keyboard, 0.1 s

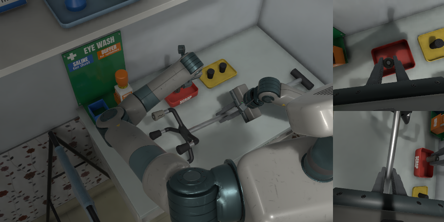R 211 1169 809, -49 85 17, -44 -41 80, 18. L 39 1156 954, -16 91 39, 92 -1 39, 30. Base. Camera 1227, 0 81 58, 100 0 0

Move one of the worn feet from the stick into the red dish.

R> x18 L> f9 x30
